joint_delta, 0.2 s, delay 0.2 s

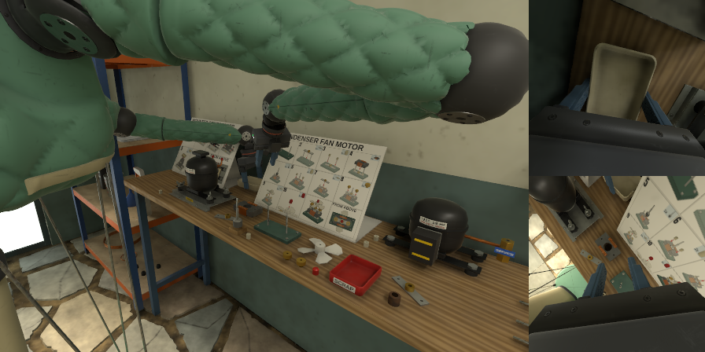R joints 53 74 -73 134 -116 56 11, 576 -272 205, 29 36 -89, 77 -63 0, 39. L joints 58 17 -78 78 -114 77 -41, 810 -81 27, -3 -17 -99, -99 15 0, 84. Torso joints 822. Base. Camera -228 -720 459, 83 47 -31, 49 -87 0

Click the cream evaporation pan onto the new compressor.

L503504502511502504505490 B500500500
